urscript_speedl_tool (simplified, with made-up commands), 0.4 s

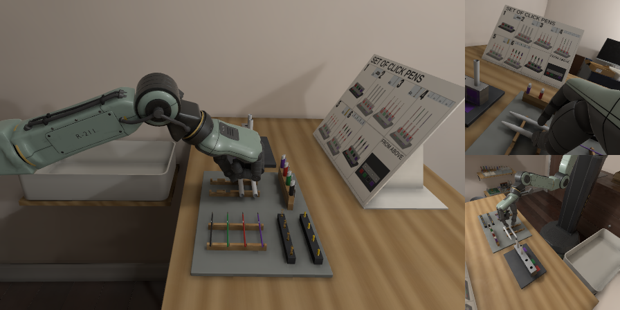R 31 347 625, 12 93 34, 99 -14 2, 3, tips 20 40 148, 21 72 150, 8 52 89, -13 49 79. Camera 1225, 1 43 90, 100 -3 0

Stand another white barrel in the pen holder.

speedl(in_tool([-0.020, -0.008, 0.058, 0.01, 0.00, -0.02]), a=5)
rq_move(248)
set_thumb([0.000, -0.006, 0.003])
set_index([0.000, 0.006, 0.003])
set_middle([-0.001, 0.000, 0.003])
set_ring([0.000, -0.001, 0.006])
